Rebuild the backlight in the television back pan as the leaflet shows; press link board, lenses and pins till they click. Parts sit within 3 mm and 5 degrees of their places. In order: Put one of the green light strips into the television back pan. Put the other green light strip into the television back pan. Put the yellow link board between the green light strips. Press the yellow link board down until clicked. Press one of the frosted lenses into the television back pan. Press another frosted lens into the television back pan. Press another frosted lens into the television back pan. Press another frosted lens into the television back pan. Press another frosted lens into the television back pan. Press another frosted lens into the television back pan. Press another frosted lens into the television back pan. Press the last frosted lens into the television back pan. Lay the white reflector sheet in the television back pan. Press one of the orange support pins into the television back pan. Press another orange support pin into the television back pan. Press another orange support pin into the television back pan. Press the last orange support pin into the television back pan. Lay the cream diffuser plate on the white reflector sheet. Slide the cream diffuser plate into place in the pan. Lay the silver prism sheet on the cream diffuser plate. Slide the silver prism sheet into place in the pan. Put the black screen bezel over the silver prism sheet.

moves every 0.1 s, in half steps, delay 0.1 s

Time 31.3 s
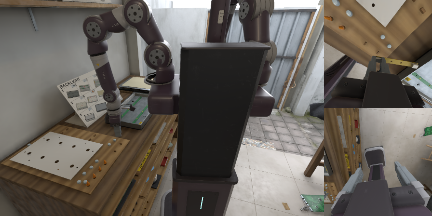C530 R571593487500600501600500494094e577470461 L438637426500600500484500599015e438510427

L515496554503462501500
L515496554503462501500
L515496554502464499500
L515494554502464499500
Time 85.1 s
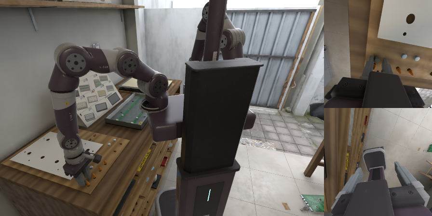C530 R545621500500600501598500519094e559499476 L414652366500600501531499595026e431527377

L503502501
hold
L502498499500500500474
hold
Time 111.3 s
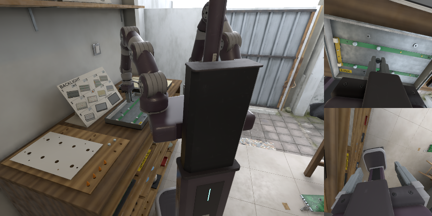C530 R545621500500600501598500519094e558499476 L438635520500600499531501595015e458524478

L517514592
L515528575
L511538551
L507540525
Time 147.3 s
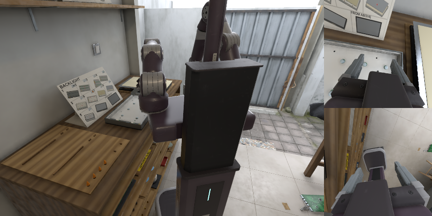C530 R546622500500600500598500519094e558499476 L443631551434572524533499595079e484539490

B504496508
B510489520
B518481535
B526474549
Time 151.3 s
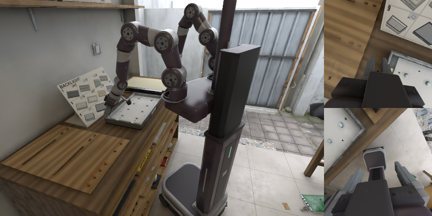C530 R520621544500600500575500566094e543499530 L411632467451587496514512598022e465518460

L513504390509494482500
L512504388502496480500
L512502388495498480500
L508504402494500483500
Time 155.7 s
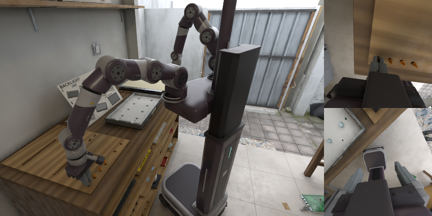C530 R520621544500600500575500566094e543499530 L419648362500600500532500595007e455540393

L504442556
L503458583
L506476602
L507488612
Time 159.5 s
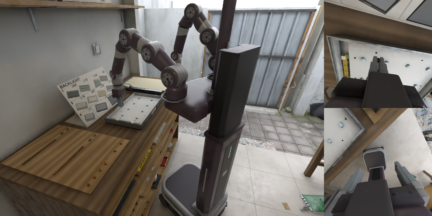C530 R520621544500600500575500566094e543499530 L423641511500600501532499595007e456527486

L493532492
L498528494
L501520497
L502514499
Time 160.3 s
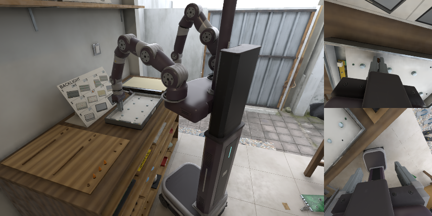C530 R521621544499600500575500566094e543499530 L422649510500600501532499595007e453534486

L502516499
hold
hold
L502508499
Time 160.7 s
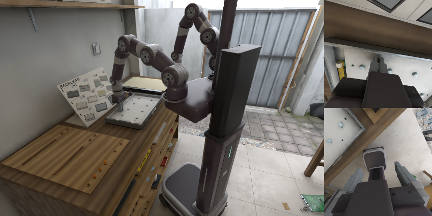C530 R521621544499600500575500566094e543499530 L422650510500600501532499595007e452535487

L502504499500500500515
L502502499
hold
L502496499
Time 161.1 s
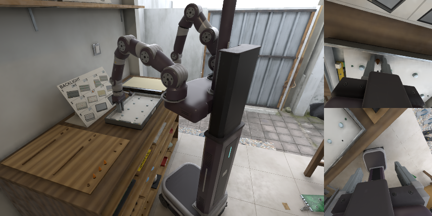C530 R520622544500600500575500566094e543499530 L422651510500600501532499595022e452535487

L503492497
L502470493
L502448482
L503440453
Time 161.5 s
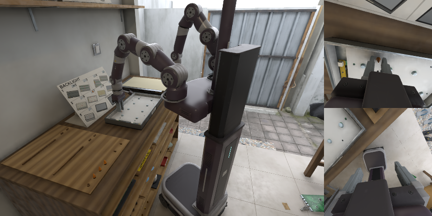C530 R520621544500600500575500566094e544499530 L422647509500600501532499595022e453533486

L502448421
L501466400
L502484389
L503496387
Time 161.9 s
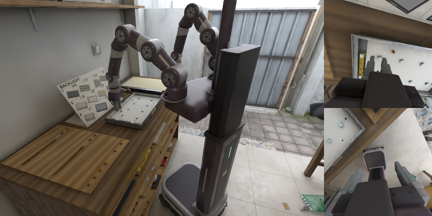C530 R521621544499600500575500566094e543499530 L422639492500600502532498595022e454522476

L501498387
L501498387
L501498387
L503500387
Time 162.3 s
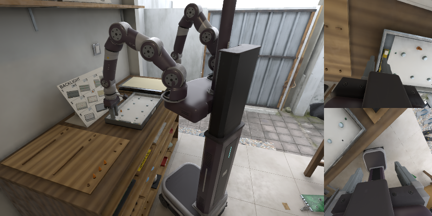C530 R520621544500600500575500566094e543499530 L421638469500600502532498595022e451518462

Re502500499 L503498387e486494429
L501498387
L502500389
L501500387
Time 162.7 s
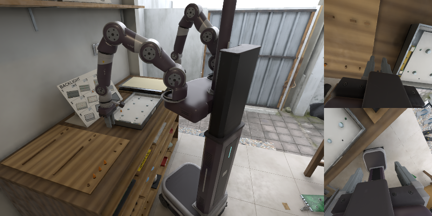C530 R520621544500600500575500566094e544499530 L421639446500600502532498595022e449517446

L501498387
L501498387
L501498387
L501498387
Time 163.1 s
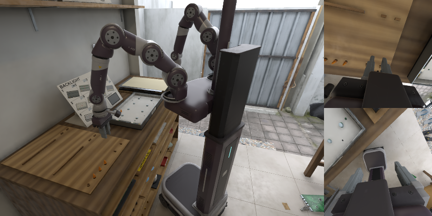C530 R520621544499600500575500566094e544499530 L421639425500600502532498595022e450517430

L501498387
L501498386
L501500387
L501500387
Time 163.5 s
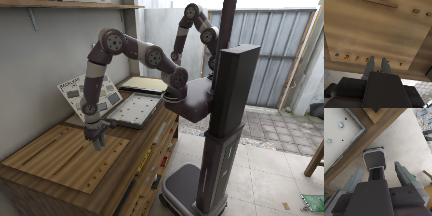C530 R520621544499600500575500566094e544499530 L421639399500600502532498595022e452520416

L500502390
L501506400
L500512413
L501522441
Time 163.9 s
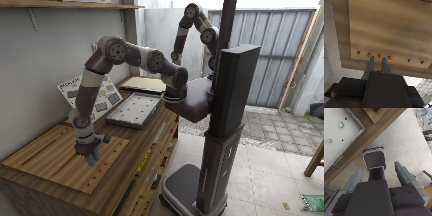C530 R520621544499600500575500566094e544499530 L421640378500600501532499595022e455526403

L501528466
L502520487
hold
L502498499
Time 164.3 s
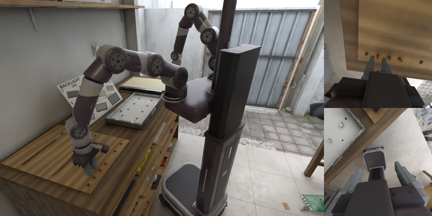C530 R520621544499600500575500566094e544499530 L421644371500600501532499595022e455532398

hold
hold
hold
L503512501498498501500
L504524501
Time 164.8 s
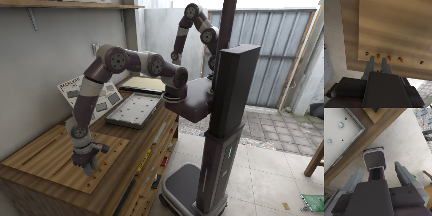C530 R520621544499600500575500566094e544499530 L421644371500600500532500595022e455532398

L504528501
L504524501
hold
L503502501
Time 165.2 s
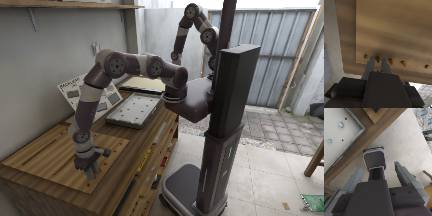C530 R520621544499600500575500566094e544499530 L422650371500600500531500595022e454536397

hold
L503498501499500503478
hold
L502498499500500500500
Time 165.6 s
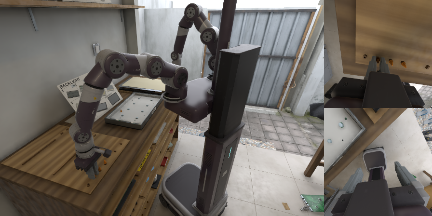C530 R520621544499600500575500566094e544499530 L422650371499600499531501595007e454536397

hold
L502494499
L503476501
L504456505
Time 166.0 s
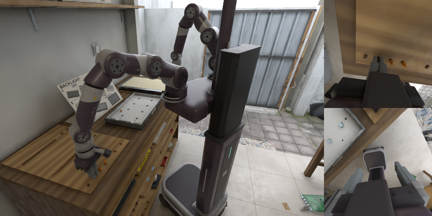C530 R520621544500600500575500566094e544499530 L422650371500600500531500595007e454536397

L512444530
L522444558
L532460586
L537478601
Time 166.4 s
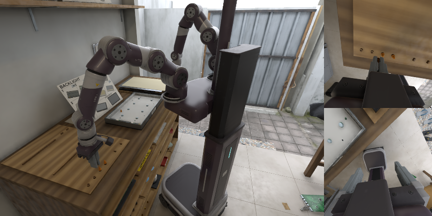C530 R521621544500600500575500566094e544499530 L424639379499600499531502595007e457526402

L540488609
L542490608
L542492608
L542492608
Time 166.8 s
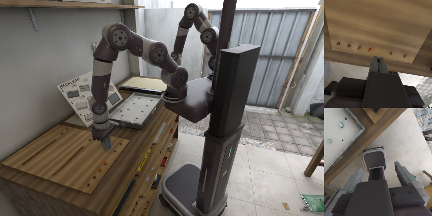C530 R520621544500600500575500566094e544499530 L432637401499600499531502595007e457516413

L542492608
L542494608
L542494608
L542492608
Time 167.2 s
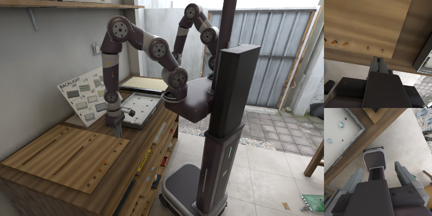C530 R520621544500600500575500566094e544499530 L440636423499600499531501595007e457511427

L540492609
Re498500501 L541492606e517492587
Re498498501 L539492607e533494588
L537490608e544492591
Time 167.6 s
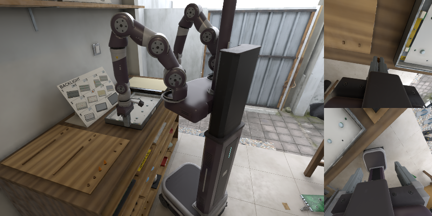C530 R520621544500600500575500566094e543499530 L448635446499600500531500595007e458508443

Re502502499 L539490607497500499500e551496586
L537488606e552494584
Re496498501 L537490608e548496579
L542496608
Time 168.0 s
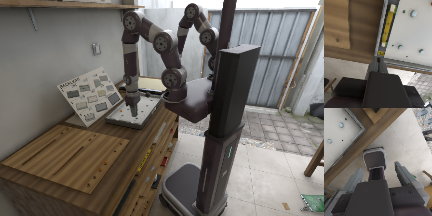C530 R520621544500600500575500566094e544499530 L455632468499600498531502595007e468507461

L542504602
L537508595
L531520578
L523532562
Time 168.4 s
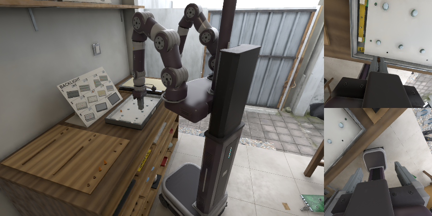C530 R520622544500600500575500566094e543499530 L462633487499600498531502595007e476508476

L514540535
L507538514
L503524503
hold
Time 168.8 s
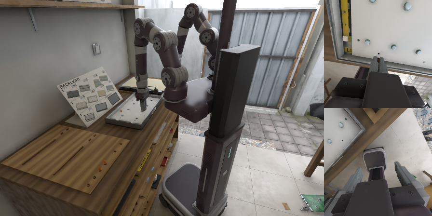C530 R520621544499600500575500566094e543499530 L465641496500600499531501595007e476515484

hold
hold
hold
L502500499
hold
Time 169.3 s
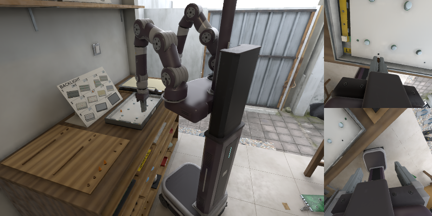C530 R521621544499600500575500566094e543499530 L465641496500600499531501595007e475516485

hold
hold
L502512499
L502528499
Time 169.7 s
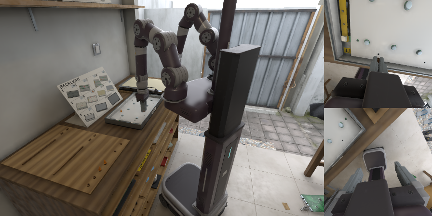C530 R520621544499600500575500566094e543499530 L465642496500600499531501595007e475516485

L500532500
L502526499
L502518499501500502500
L502514499
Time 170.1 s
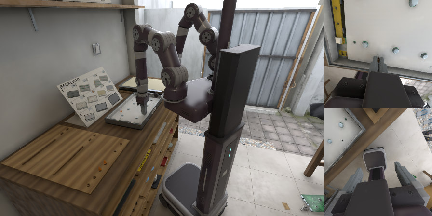C530 R520622544499600500575500566094e543499530 L465648496500600499531501595007e473522487

L502512499
L502514499
L500516500
L502518499
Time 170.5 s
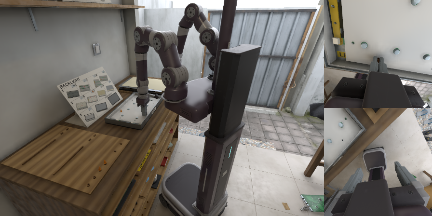C530 R521621544499600500575500566094e543499530 L465650496499600499531501595007e474524486

hold
hold
hold
L500506500
L500502500500500500515
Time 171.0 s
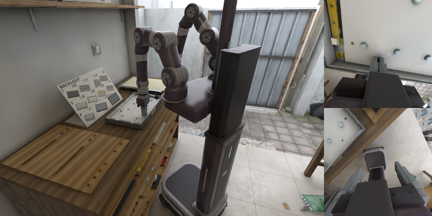C530 R521621544499600500575500566094e543499530 L465651496499600499531501595007e474525486

hold
hold
hold
L503492497
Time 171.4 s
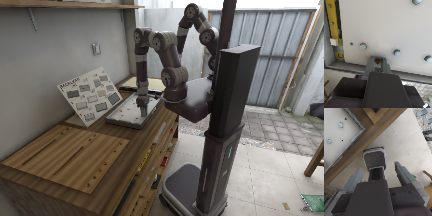C530 R520622544500600500575500566094e543499530 L465652496499600499531501595022e474526487

L502472493
L497450484
Re498500501 L487442458e485442469
L478446431e475446447
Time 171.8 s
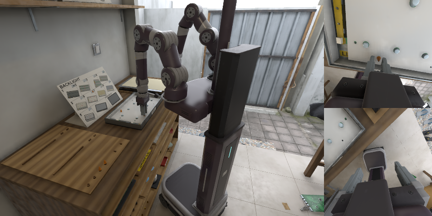C530 R520621544499600500575500566094e543499530 L464646495499600500531501595022e475521484

L471464411499500498500e469464430
L468482401e469486422
L467494397
L467496399
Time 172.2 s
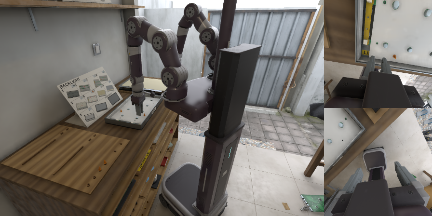C530 R520622544499600500575500566094e543499530 L459639478499600500531500595022e468513472

L465494400
L465494400498500501500
L465496398
L463496399498500501500
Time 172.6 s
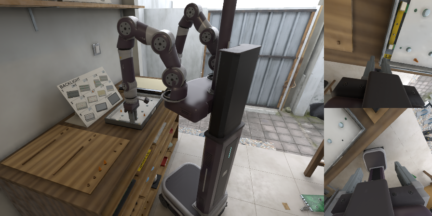C530 R520621544499600500575500566094e543499530 L452639459499600500531500595022e461512454

L463494400
L465492406498500501500
L470492426
L480494450
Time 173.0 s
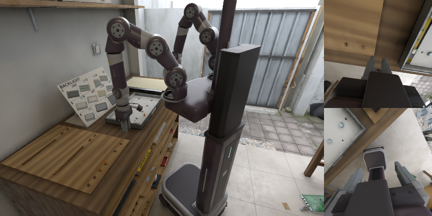C530 R520621544499600500575500566094e543499530 L445639436500600501531500595022e454512437

L485494463
L487494469
L488496470
L488496470
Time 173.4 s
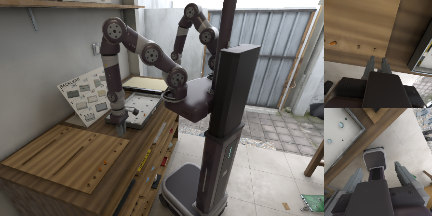C530 R520621544499600500575500566094e543499530 L442639427499600499532501595022e452512430

Re505502496 L486496467e509502476
L478494442e517506462
L471496417
L463492400
